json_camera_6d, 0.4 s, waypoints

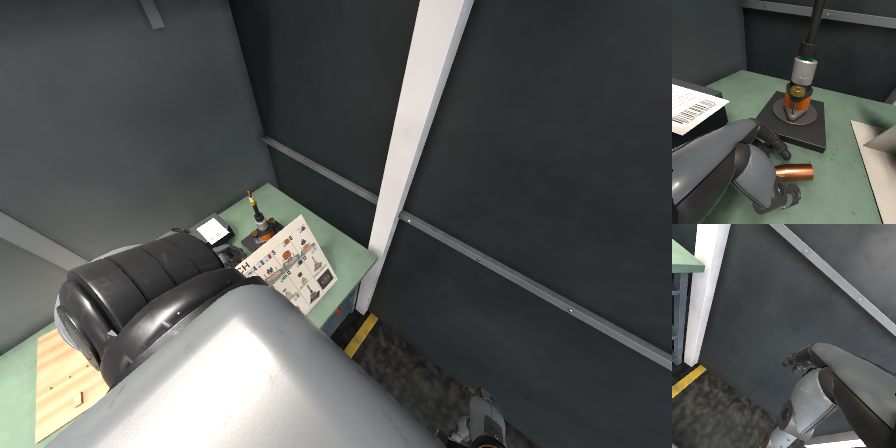R 305 459 543, -1 62 79, 64 -60 47, 96, tips 17 -13 122, 29 106 123, 6 107 125, -18 107 121. L -370 154 869, 63 62 46, -13 68 -72, 21, tips 17 -20 124, 26 -72 125, 6 -44 75, -13 -40 67. Base. Head 40 52. Camera 1594, 0 -62 -78
{"right": {"position": [0.305, 0.459, 0.543], "rotation": [-0.765, -0.511, 0.393, 0.644, -0.600, 0.474], "gripper": 0.096, "thumb": [0.017, -0.013, 0.122], "index": [0.029, 0.106, 0.123], "middle": [0.006, 0.107, 0.125], "ring": [-0.018, 0.107, 0.121]}, "left": {"position": [-0.370, 0.154, 0.869], "rotation": [0.763, -0.397, -0.511, -0.132, 0.677, -0.724], "gripper": 0.021, "thumb": [0.017, -0.020, 0.124], "index": [0.026, -0.072, 0.125], "middle": [0.006, -0.044, 0.075], "ring": [-0.013, -0.040, 0.067]}, "base": [0.000, 0.000, 0.000], "head": [0.698, 0.900]}

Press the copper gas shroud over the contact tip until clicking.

{"right": {"position": [0.305, 0.459, 0.543], "rotation": [-0.765, -0.511, 0.393, 0.644, -0.602, 0.472], "gripper": 0.096, "thumb": [0.017, -0.013, 0.122], "index": [0.029, 0.106, 0.124], "middle": [0.006, 0.107, 0.125], "ring": [-0.018, 0.107, 0.121]}, "left": {"position": [-0.370, 0.156, 0.872], "rotation": [0.763, -0.397, -0.510, -0.132, 0.677, -0.724], "gripper": 0.022, "thumb": [0.017, -0.020, 0.124], "index": [0.026, -0.071, 0.125], "middle": [0.006, -0.044, 0.076], "ring": [-0.013, -0.040, 0.067]}, "base": [0.000, 0.000, 0.000], "head": [0.697, 0.900]}
